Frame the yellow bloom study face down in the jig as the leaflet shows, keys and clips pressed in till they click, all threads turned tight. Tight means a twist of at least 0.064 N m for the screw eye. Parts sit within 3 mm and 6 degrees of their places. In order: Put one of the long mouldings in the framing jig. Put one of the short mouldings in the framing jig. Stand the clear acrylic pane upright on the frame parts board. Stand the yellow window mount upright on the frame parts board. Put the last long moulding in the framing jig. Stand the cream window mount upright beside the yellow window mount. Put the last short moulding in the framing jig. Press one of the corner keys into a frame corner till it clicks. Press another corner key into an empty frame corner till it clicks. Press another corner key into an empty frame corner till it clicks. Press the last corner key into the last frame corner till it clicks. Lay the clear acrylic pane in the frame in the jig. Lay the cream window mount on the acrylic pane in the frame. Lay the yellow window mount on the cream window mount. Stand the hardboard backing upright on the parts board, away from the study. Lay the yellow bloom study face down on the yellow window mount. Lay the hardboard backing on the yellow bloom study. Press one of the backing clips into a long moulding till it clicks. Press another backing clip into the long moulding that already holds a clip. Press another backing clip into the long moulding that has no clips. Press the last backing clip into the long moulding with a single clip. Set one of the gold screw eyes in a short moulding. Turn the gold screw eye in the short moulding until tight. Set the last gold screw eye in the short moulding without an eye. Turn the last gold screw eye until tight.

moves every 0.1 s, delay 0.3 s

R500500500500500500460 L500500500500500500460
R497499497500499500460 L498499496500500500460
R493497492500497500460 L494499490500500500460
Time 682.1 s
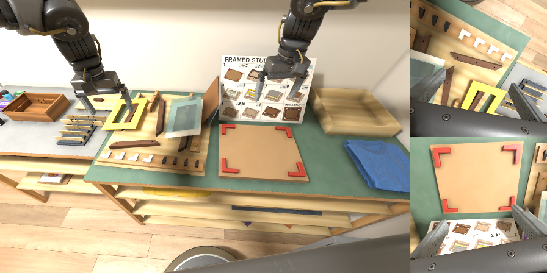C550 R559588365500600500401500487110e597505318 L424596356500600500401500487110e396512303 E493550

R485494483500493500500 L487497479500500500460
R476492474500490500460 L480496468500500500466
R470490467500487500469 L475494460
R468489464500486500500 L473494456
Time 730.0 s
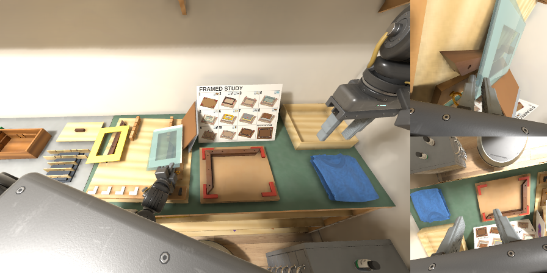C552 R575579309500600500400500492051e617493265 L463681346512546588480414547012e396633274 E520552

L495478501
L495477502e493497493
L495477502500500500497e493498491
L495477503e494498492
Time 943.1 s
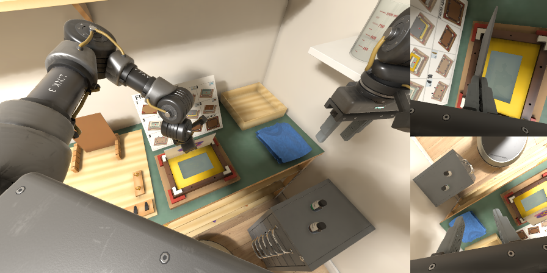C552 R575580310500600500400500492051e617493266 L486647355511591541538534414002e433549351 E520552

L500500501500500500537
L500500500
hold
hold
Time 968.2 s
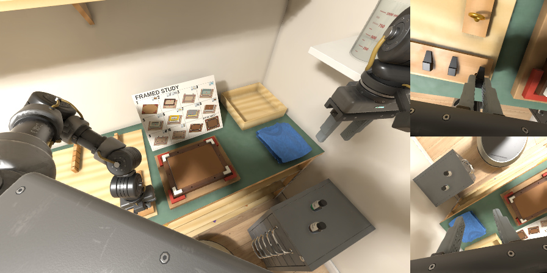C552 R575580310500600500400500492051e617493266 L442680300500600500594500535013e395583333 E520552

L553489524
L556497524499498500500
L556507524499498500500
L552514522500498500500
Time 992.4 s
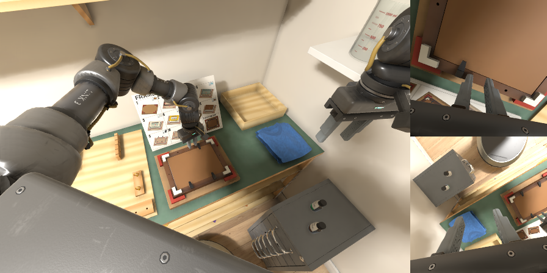C552 R575580310500600500400500492051e617494266 L483672367500600500421500439024e442562351 E520552

L468500465499463500500
L468501465500463500500
L468500466500463500500
L468501465499463500500e467505488
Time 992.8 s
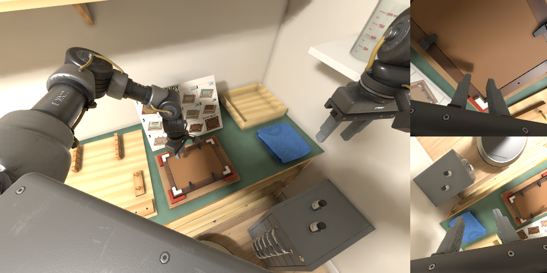C552 R575580309500600500400500492051e617494266 L470671353500600500460500408028e424563349 E520552

L468500466499463500500e467503487
L468500466500463500500e468505485
L468500465500463500500e468504484
L468500465500463500500e469505482
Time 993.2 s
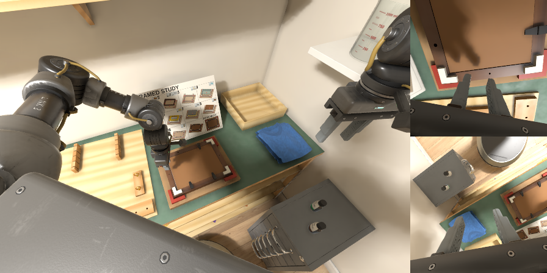C552 R575580309500600500400500492051e617494266 L458671339500600500510500401028e409566345 E520552

L469500466499463500500e468504481
L468501465499463500500
L468500466500463500500
L468500466500464500500
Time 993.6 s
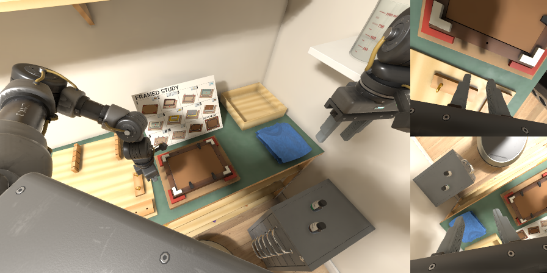C552 R575580310500600500400500492051e617494266 L445671325500600500558500419028e396567339 E520552

L468500466500463500500
L468500466499463500500
L468501465499463500500
L468503465500465500500
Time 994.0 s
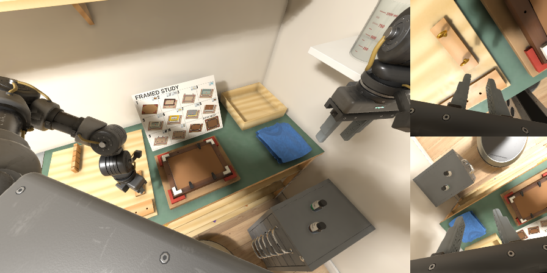C552 R575580309500600500400500492051e617493266 L432671312500600500591500459028e382569328 E520552

L468509465500468500500
L470516467500472500500
L475525474500479500500
L481528481500486500500e492509482
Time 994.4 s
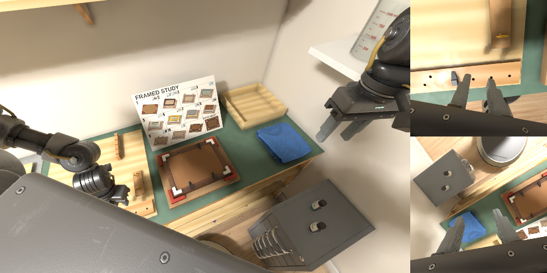C552 R575580309500600500400500492051e617493266 L419672298500600500600500508028e368568314 E520552

L490520490
L497508496500498500500
hold
hold
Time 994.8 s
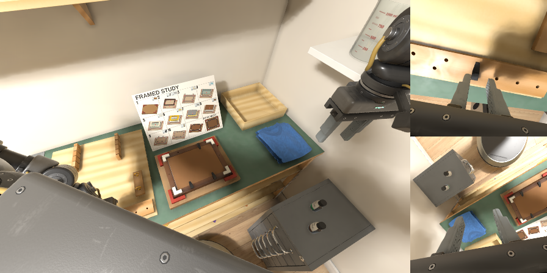C552 R575580310500600500400500492051e617494266 L409682288500600500594500535028e361569303 E520552

hold
L499505499
L498510499
L499512499
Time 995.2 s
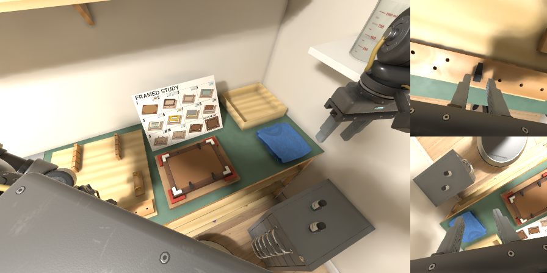C552 R575580309500600500400500492051e617494266 L409683287500600500594500535028e360570302 E520552

L500510500
L500506500
hold
hold
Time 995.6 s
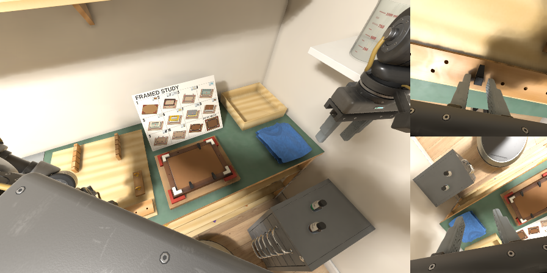C552 R575580309500600500400500492051e617494266 L409686287500600500594500535028e361572302 E520552

L500500500500500500472
hold
hold
hold
hold
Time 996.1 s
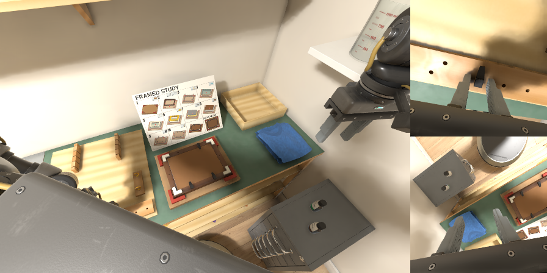C552 R575580310500600500400500492051e617494266 L408687287500600500594500535021e362573303 E520552

hold
L501495500
L501490499
L502482494
L505478486
L510477472
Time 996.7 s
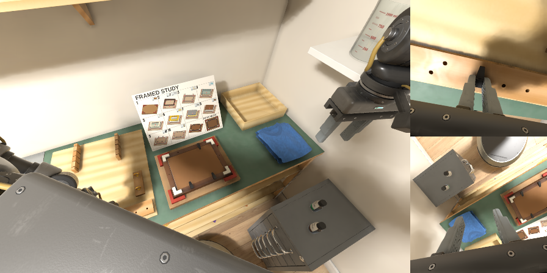C552 R575580309500600500400500492051e617494266 L409687287500600500594500535013e361573303 E520552

L516479460
L519481460500502500500
L519483469500504499500
L514489487500504499500
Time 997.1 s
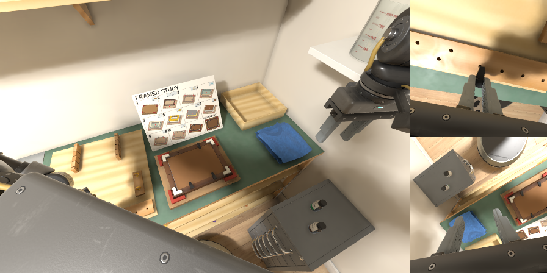C552 R575580309500600500400500492051e617494266 L411679282500600500594500535013e359570300 E520552

L509494501500504500500
L506497510500504500500
L505498511500504500500
L505498509499504500500e516498528
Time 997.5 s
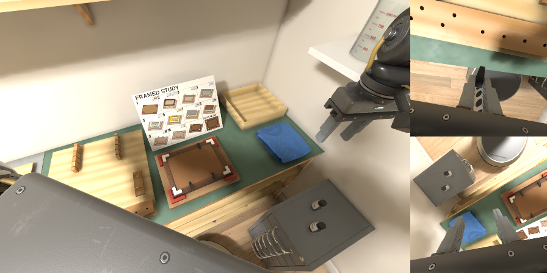C552 R575580310500600500400500492051e617494266 L418672269500600500595500531013e359575298 E520552

L503498509500504500500e521493535
L502497512500504501500e520492533
L503497516500506501500e517494526
L510494531500511500500e527490535
